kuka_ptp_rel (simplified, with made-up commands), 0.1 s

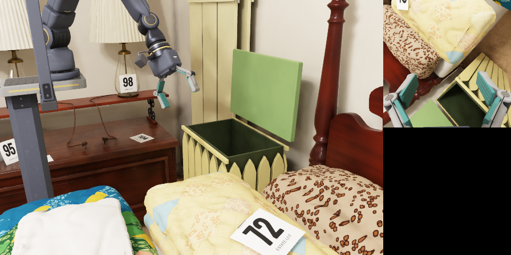R joints 53 31 0 113 122 -9 -35, 386 -421 974, 20 -49 -85, -55 66 -51, 96. Camera 55 -1269 1218, 37 87 -33, 92 -40 -2

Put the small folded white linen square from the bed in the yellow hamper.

PTP_REL {A1 -0.52, A2 0.64, A3 -4.03, A4 1.04, A5 -1.79, A6 2.90, A7 2.92}
